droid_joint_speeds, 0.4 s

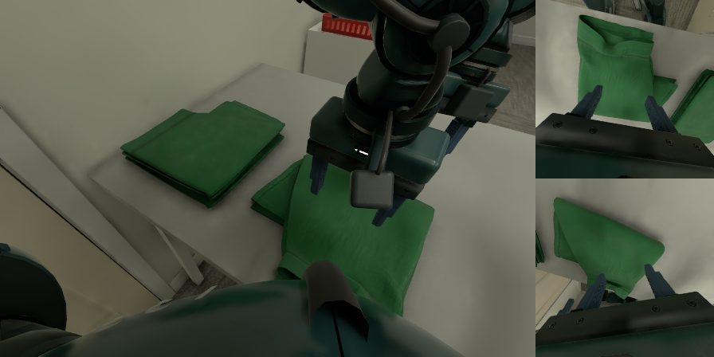R joints 117 38 -110 95 -52 89 -139, 423 -148 919, -26 15 -95, 16 -97 -19, 67. L joints 141 4 -112 111 -47 61 63, 307 -46 927, 8 -3 -100, 39 92 1, 75. Torso joints 244. Base. Head 12 48. Camera 106 16 1170, 65 14 -74, 21 -98 0

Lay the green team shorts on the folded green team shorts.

[-0.04, -0.03, -0.11, -0.06, 0.04, -0.03, 0.51, 0.38, -0.09, -0.28, 0.00, -0.19, -0.02, -0.07, 0.08, 0.32, 0.002, 0.000, 0.000, 0.000, 0.00, 0.00]
